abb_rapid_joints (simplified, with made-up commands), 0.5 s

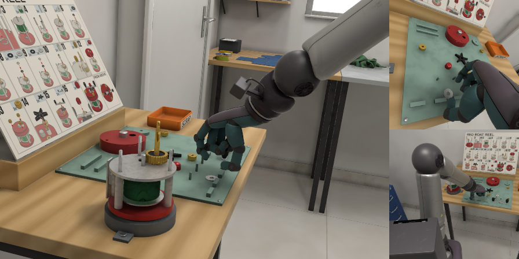R joints 24 14 -5 121 -48 9 72, 464 -228 26, 15 6 -99, 61 -79 4, 21, tips 17 21 107, 17 72 107, 6 43 74, -10 41 66, -21 39 60. Torso joints 521. Base. Camera 588 554 339, -10 -95 -29, -99 8 8
MoveAbsJ [24.0,13.9,-5.3,120.7,-48.1,9.1,71.7], v10, fine, tool0;
g_MoveTo 21.3;
Set_thumb [16.8,21.5,106.5];
Set_index [16.6,72.2,107.4];
Set_middle [6.1,43.3,74.1];
Set_ring [-9.9,40.6,66.0];
Set_little [-21.0,39.5,59.6];
Set_torso [520.5];
Set_base [0.0,0.0,0.0];

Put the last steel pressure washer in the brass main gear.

MoveAbsJ [75.3,20.5,44.2,118.9,-25.6,8.3,27.0], v500, fine, tool0;
g_MoveTo 21.5;
Set_thumb [16.8,21.3,106.5];
Set_index [16.2,72.2,107.3];
Set_middle [6.1,43.3,74.2];
Set_ring [-10.0,40.6,66.1];
Set_little [-20.7,39.5,59.7];
Set_base [0.0,0.1,0.0];
